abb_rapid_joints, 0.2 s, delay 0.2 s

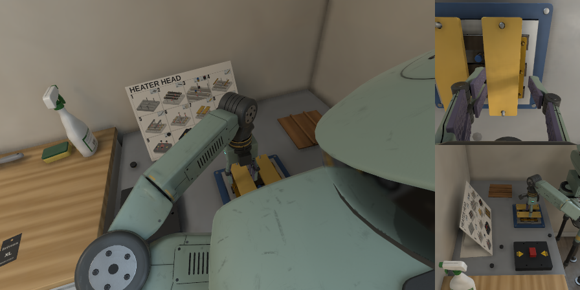R joints -90 108 59 138 55 95 -55, 485 62 937, 0 0 -100, 0 100 0, 61. Torso joints 579. Base. Camera 106 176 1459, 71 -10 -69, -25 -96 -11
MoveAbsJ [-90.2,108.2,58.8,137.8,54.7,95.5,-54.5], vmax, fine, tool0;
g_MoveTo 60.8;
Set_torso [578.9];
Set_base [0.0,0.0,0.0];

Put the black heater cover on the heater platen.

MoveAbsJ [-100.3,104.8,60.5,131.3,58.9,100.8,-38.5], vmax, fine, tool0;
g_MoveTo 60.4;
